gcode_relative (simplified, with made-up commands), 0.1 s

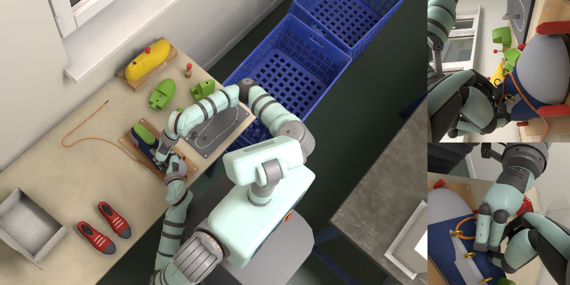R 404 22 878, 34 0 -94, -34 93 -13, 0, tips 15 33 90, 16 43 92, 6 38 53. L 391 17 872, 78 7 -62, -31 90 -29, 4, tips 14 -28 90, 15 -51 92, 5 -37 62. Base. Camera 39 414 2436, 15 -34 -93, -74 -66 12

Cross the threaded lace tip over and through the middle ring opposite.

T1 G91 G1 X0.0 Y0.0 Z0.0 A0.0 B0.0 C0.0 S0.5
T1 M100 (thumb) -0.5 -3.5 2.5
T1 M100 (index) -0.5 3.0 2.5
T2 G91 G1 X-1.1 Y0.2 Z0.7
